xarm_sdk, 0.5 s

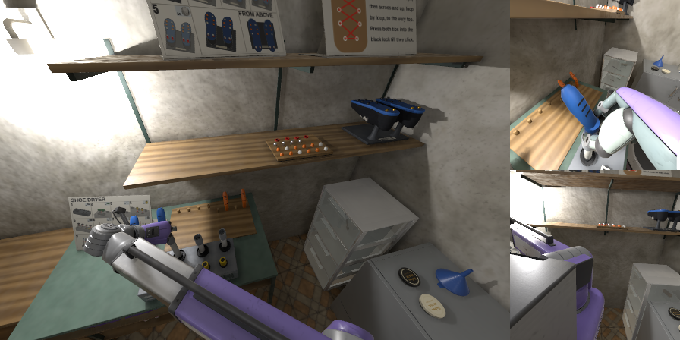R 431 548 321, 46 27 -85, 37 -93 -9, 19, tips 15 28 122, 24 62 123, 6 61 122, -8 29 64, -17 31 57. Base. Camera 42 176 922, 80 2 -60, 3 -100 0
arm.set_servo_cartesian([431.4, 548.2, 321.2, -174.0, -31.8, 18.6])
arm.set_gripper_position(174)
arm.move_thumb(14.7, 27.6, 122.1)
arm.move_index(23.7, 61.8, 122.7)
arm.move_middle(5.7, 61.5, 122.3)
arm.move_ring(-8.1, 28.9, 64.2)
arm.move_little(-17.0, 31.1, 56.5)
base.move(0.0, 0.0, 0.0)

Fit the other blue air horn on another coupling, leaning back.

arm.set_servo_cartesian([432.7, 548.7, 316.5, -173.1, -32.5, 18.6])
arm.set_gripper_position(39)
arm.move_thumb(16.0, 40.6, 118.2)
arm.move_index(22.8, 56.3, 121.8)
arm.move_middle(6.0, 57.1, 120.6)
arm.move_ring(-8.6, 29.3, 62.4)
arm.move_little(-15.5, 30.2, 58.4)
